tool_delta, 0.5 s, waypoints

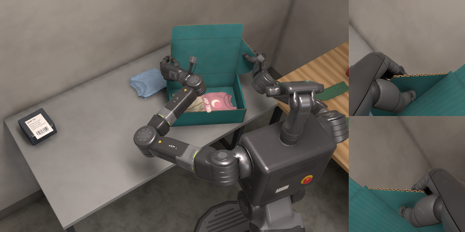R 363 1305 1333, -60 31 74, 77 0 63, 0, tips 14 40 124, 17 52 125, 4 53 125, -12 53 121, -28 53 109. L 22 1306 1288, -2 31 95, 100 1 2, 0, tips 16 -39 124, 22 -51 125, 5 -51 125, -13 -52 121, -28 -51 109. Base. Camera 1560, 3 80 60, 100 -3 0

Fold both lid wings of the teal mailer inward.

R499501500500500500500t504527488i503485493m500495498r500498499l501499500 L501508502521500492501t503474488i498511495m500507496r501503499l502502499 B500500500
